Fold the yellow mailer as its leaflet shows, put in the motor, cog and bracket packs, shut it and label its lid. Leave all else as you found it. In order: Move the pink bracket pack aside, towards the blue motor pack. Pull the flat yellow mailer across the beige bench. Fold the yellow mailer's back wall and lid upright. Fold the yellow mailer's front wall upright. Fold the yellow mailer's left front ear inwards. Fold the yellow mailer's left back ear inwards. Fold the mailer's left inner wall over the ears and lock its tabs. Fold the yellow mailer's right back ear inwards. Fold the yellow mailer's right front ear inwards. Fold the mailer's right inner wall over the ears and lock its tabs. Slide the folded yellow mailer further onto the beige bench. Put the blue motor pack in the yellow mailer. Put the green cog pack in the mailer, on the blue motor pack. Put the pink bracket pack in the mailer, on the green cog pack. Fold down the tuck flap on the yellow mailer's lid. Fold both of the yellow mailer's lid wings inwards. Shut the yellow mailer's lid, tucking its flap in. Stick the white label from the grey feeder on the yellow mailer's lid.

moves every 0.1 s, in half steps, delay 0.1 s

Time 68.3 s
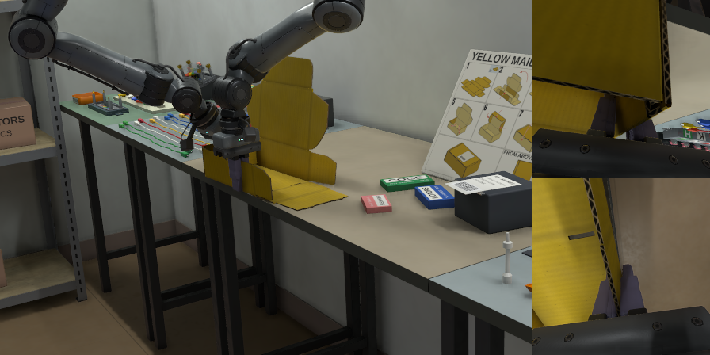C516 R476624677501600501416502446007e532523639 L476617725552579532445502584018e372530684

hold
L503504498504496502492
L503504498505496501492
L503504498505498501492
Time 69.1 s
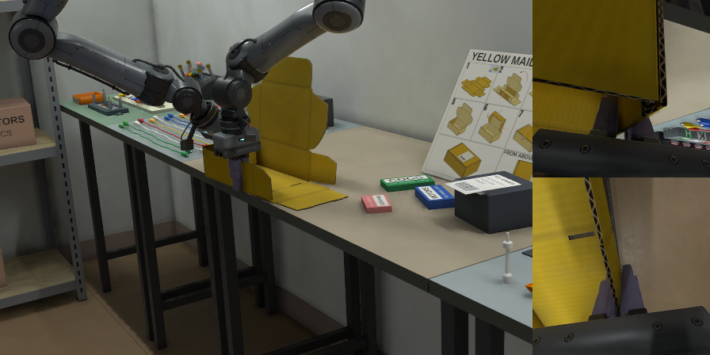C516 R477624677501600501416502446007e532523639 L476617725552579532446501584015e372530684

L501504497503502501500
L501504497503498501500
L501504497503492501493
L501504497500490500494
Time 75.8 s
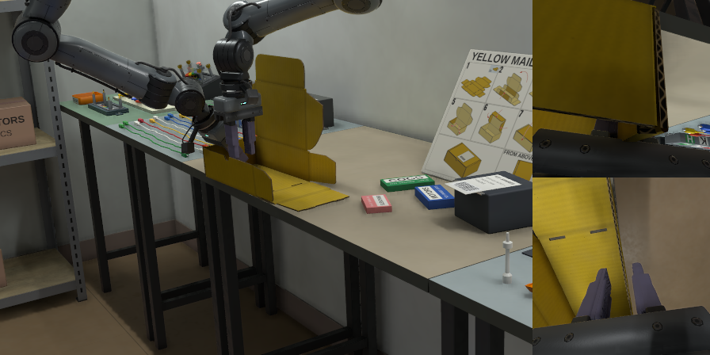C516 R479604673500600501416501445030e544513642 L476620724549581532446500584013e373532684

R574490413e583456468 L502502476500506500500
R574492413e583476445 L501502478500504500500
R574492416499502503500e581482428 L500504484500504500500
R573494423502508503470e581490404 L500504488
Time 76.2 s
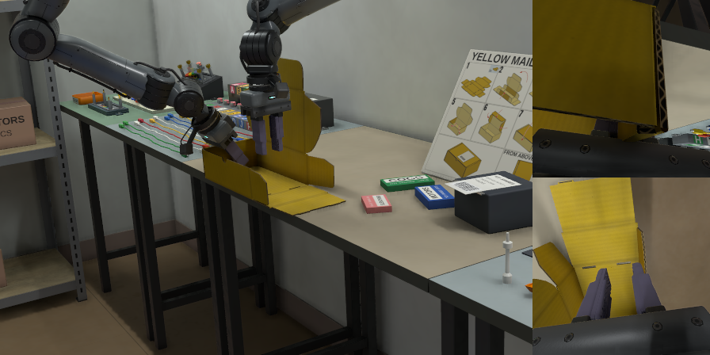C516 R496599654501600501416501445030e562504636 L477620719550581530449500586013e372531683

R576500444504520507500e583488380 L500504493
R574506464506534515500 L501506497
R571510491512548521500
R569516511514556524500 L501506502
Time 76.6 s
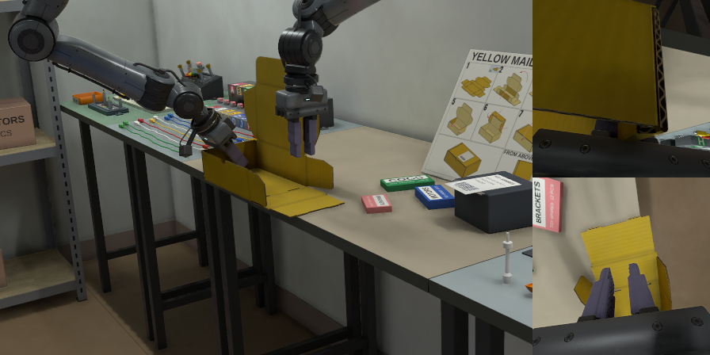C516 R512598641495600504409497459015e580500610 L477621717550582529450500587013e373531682

R564518523514560524500
R559520533517560525500e510490406
R550522538517560525500e502498427
R545524541517562525500e493510444
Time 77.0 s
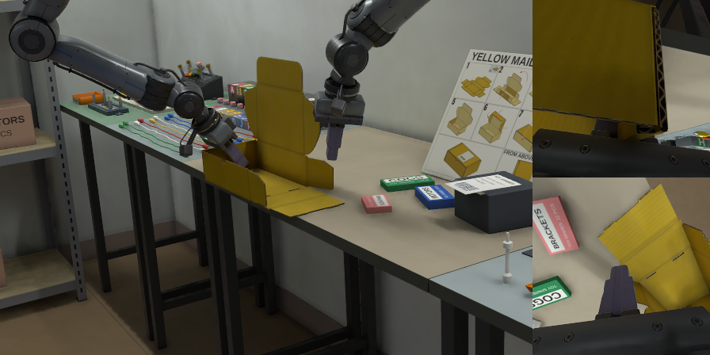C516 R525601644483597518401484496000e586497584 L477621717550582528451500587013e373531682

R535524544517562525500
R528526544515560526500
R519528545515560526500
R512528544517560525500
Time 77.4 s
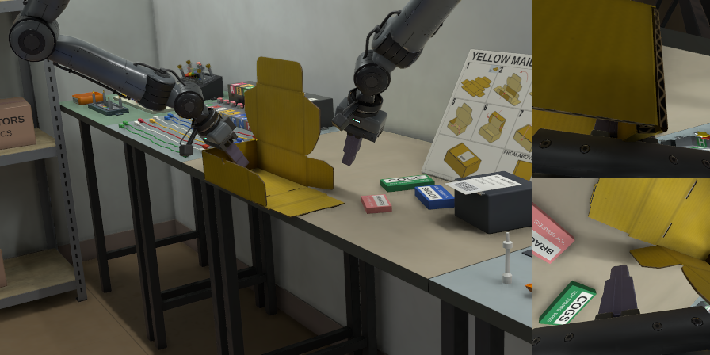C516 R535606653479590539414464537000e584500574 L477621717550582528451500587013e373531682

R502528538516558523500e473542490
R496526533513554522500
R491520524510542517500
R492514514509526511500
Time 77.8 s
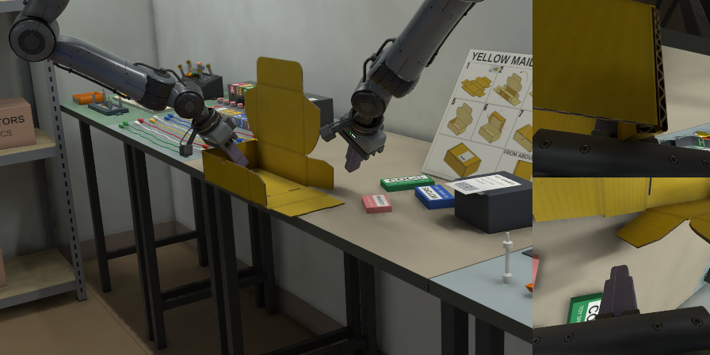C516 R537613663486580559450443565000e578509571 L477621717550582528451500587013e373531682

R495506507506512506500
R497502502501504502500
hold
hold
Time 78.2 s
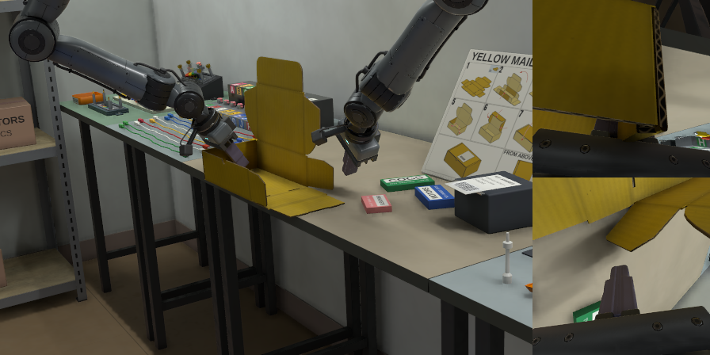C516 R536615665489577563462438569000e575513570 L477621717550582528451500587013e373531682

R496508505
R492518509
R482524508
R471526503500498500500
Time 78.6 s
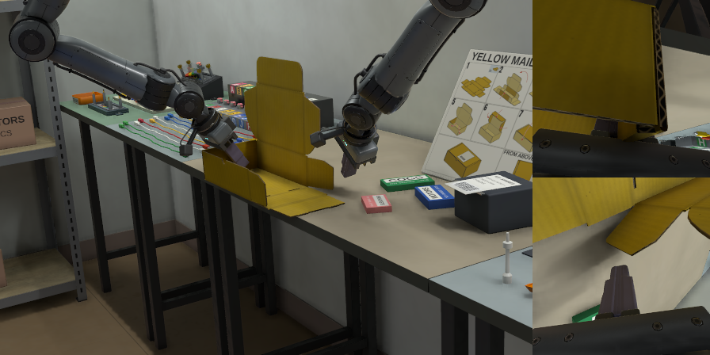C516 R535617666489577563462438569000e574514572 L477621717550582528451500587013e373531682

R458522487499498498500
R446512476496500498500e485516502
R437506472491500496500e487514505
R432502482484498493500e487518517
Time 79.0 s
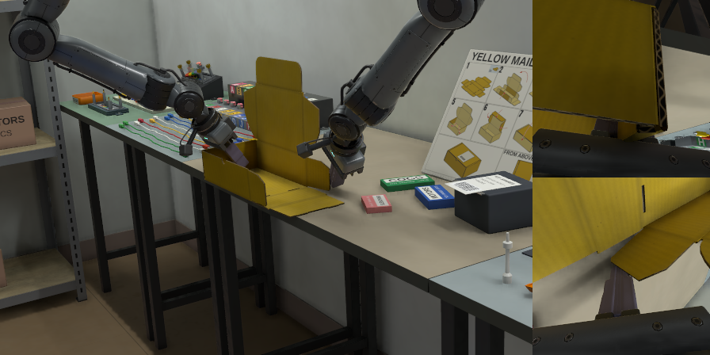C516 R527621663490578562461440570000e571519573 L477621717550582529451499587013e373531682

R426504497473496490500
R430504511465496488500
R436502526465498488500
R445502537470498488500
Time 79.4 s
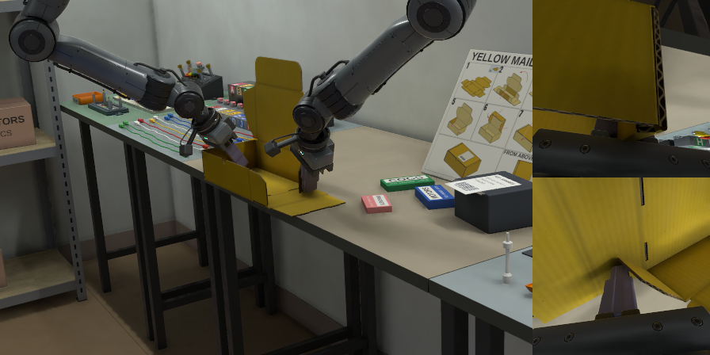C516 R512622661495589546455457578000e567524581 L476621718549582529450499587013e373531682

R458500543477500488500e447538572
R470498548486502487500e449530564
R485498546493500488500e456520548
R494498538497500490500e468512537
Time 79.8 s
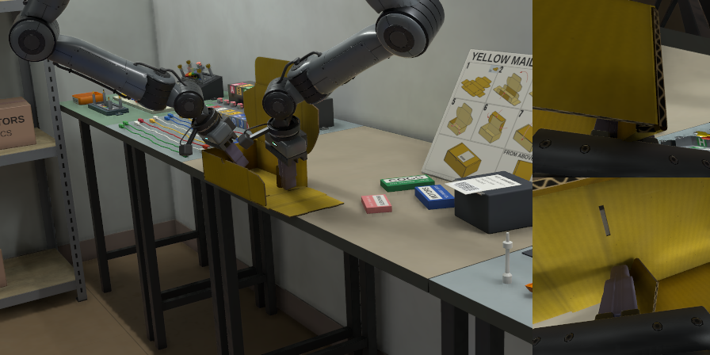C516 R502622671504595530453475584000e556532596 L477621717550582528451500587013e372531683

R505498532499502491500e482504529
R508498525500502493500
R508500518501502495500
R506500510
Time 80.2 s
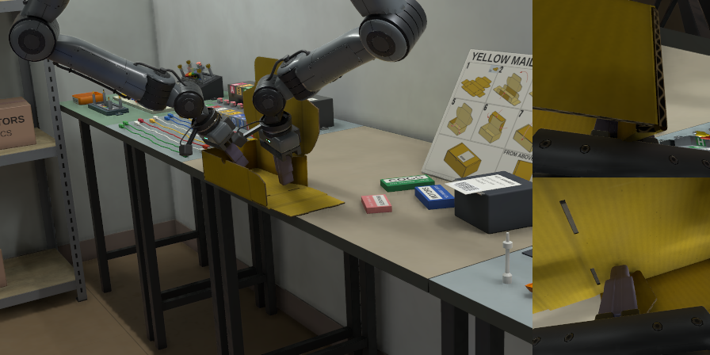C516 R502622678510595529452480585000e551533602 L476621717550582529450500587013e373531682

R502500503502500499500
hold
R500500496
R498500489499500503500
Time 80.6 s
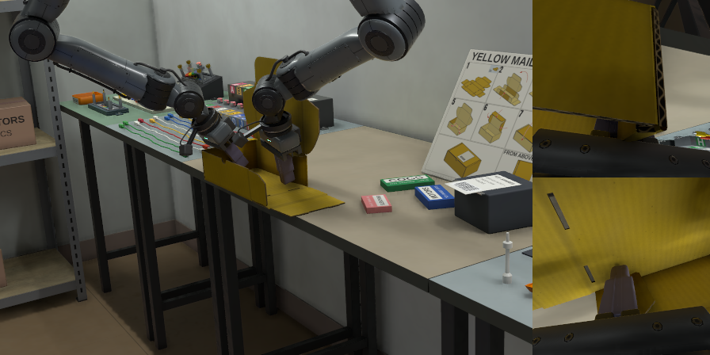C516 R503622679512595530452479585000e551533603 L477621718549582529450500587013e373531682

R497500474500498507500
R498500457500498512500
R506502443503498512500
R518502439508498514500e553472448
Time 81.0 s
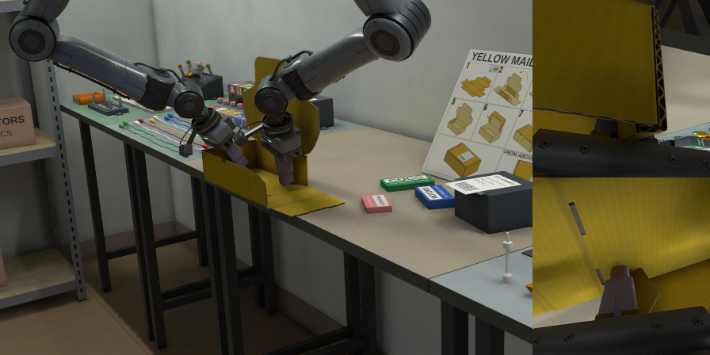C516 R502622674506595530452477585000e554533598 L477621718550582529450500587013e373531682

R526500437513498514500
R525498435516498512500
R502496425511500507500
R480496417e513486451
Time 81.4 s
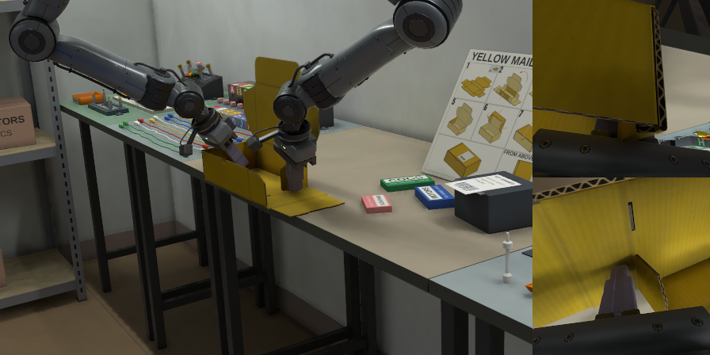C516 R507622660497593538454465581000e565526585 L477621717550582529451500587013e373531682

R452498414e497498467
R436500414496498500500e483512480
R423502431492498498500e471526498
R419504459492500498500e460536514
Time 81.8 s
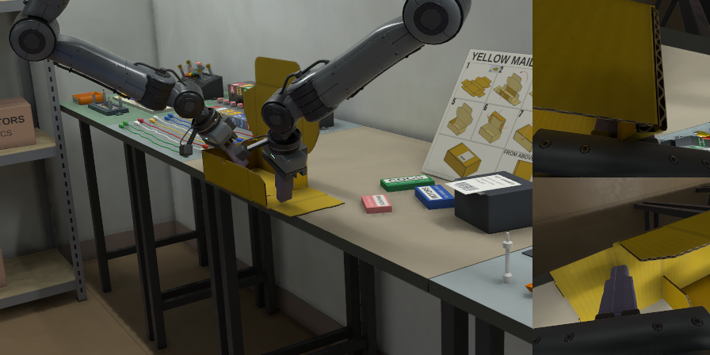C516 R500621644496592539454464581000e565525576 L477621717550582529451500587013e373531682

R433504493493500500500e459532521
R460504519495498499500
R498502536496498500500
R529502538497500502500
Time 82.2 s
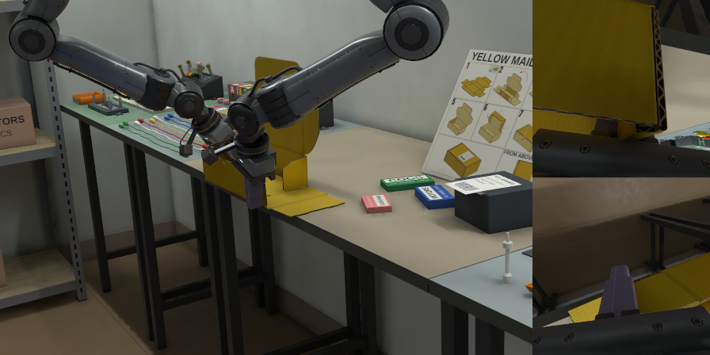C516 R483622639496594533453469583000e557532580 L477621717550582529451500587013e373531682

R546502540496498505500
R547500545497498506500e511494496
R537500555497498506500e505500516
R523502563497498506500e491508528
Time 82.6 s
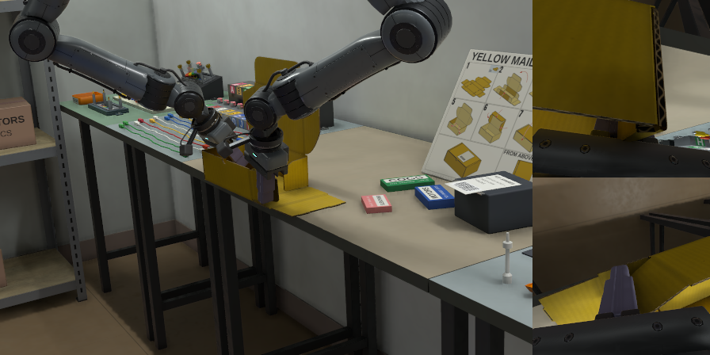C516 R491622648493595531453470583000e558531578 L477621718549582529450500586013e373532682

R502500563493498508500e477514541
R487500561492496509500
R475500552492496509500
R469500539490496510500
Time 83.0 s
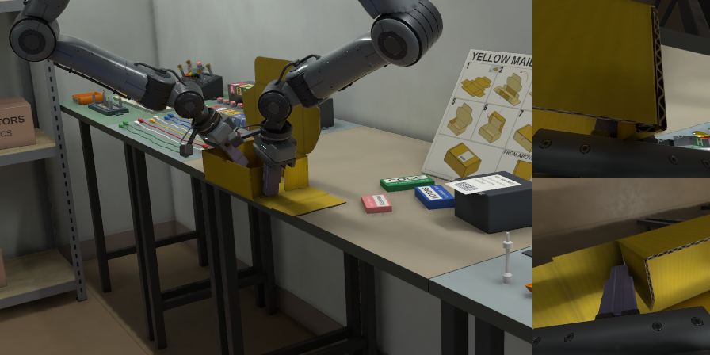C516 R492622661486596526453471583000e554534586 L477621718549582529450500586013e373531682

R467498524489496509500
R469498511492498507500
R474500503494498506500
R480500502496498505500
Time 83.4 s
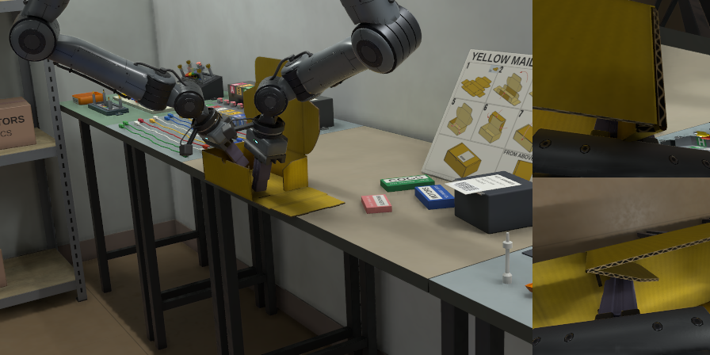C516 R486622668480596519453474584000e547537594 L477621717550582529451500587013e373531682

R489498502
R493498500498500501500
R497500499
R502502499
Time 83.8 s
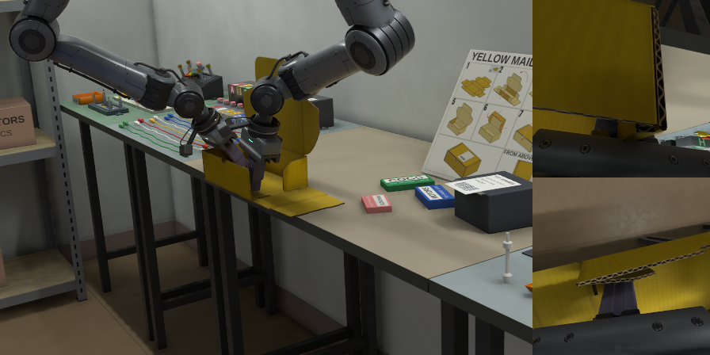C516 R483622668477596516452475584000e544538596 L477621717550582528451500587013e373531683

R513502495503500498500e516494495
R528502488508502493500
R540500477510504490500
R544502460514506487500
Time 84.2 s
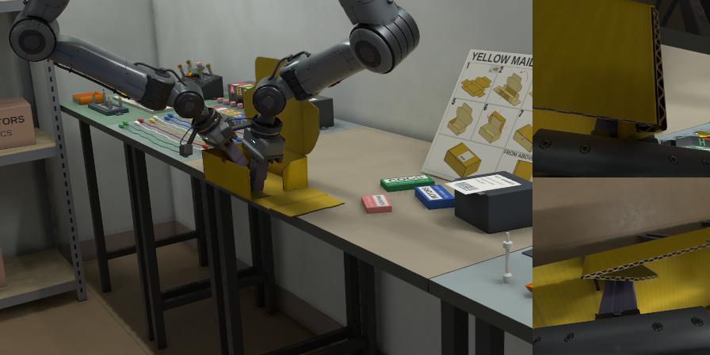C516 R486622667480596519452473584000e547537594 L477621717550582528451500587013e373531682

R539500447514506487500
R529500442510504490500e539476452
R515500454507502492500
R508500470
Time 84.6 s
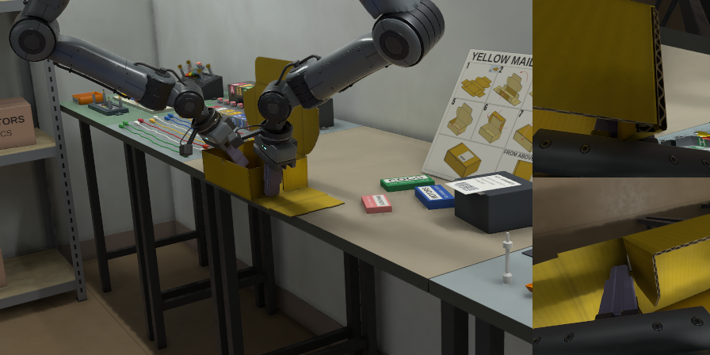C516 R493622658488595527453470583000e556533582 L477621717550582528451500587013e373531683

R502500483
hold
hold
hold
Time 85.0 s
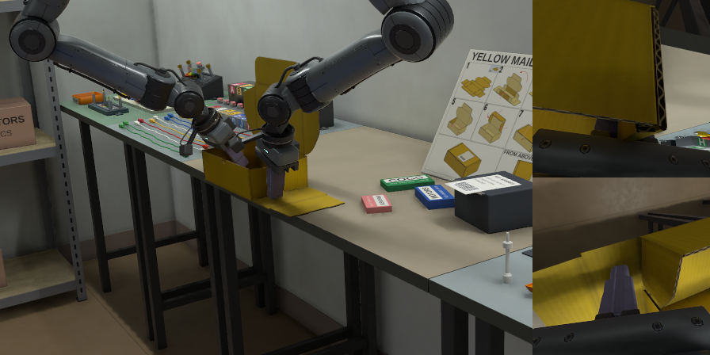C516 R495622652491595529453470583000e558531579 L477621717550582528451500587013e373531682

R505492488506504494500
R508484474512508488500
R507484461515508486500e526480501
R505484458518508487500e523484516
